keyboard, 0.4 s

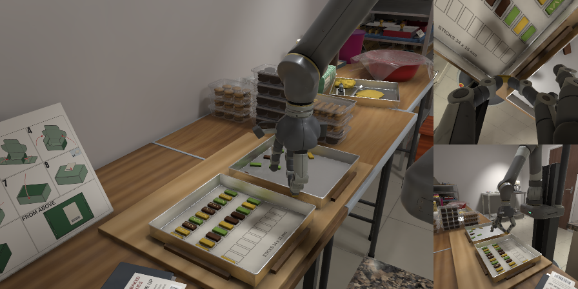R 180 507 855, 1 100 -1, -5 1 100, 8, tips 0 -17 175, 30 95 176, 0 14 177, -30 98 175. Camera 608, 0 43 90, 100 1 0

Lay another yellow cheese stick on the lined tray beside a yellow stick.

> a84 f1 s88 q30 x8 ring 0 -2 0
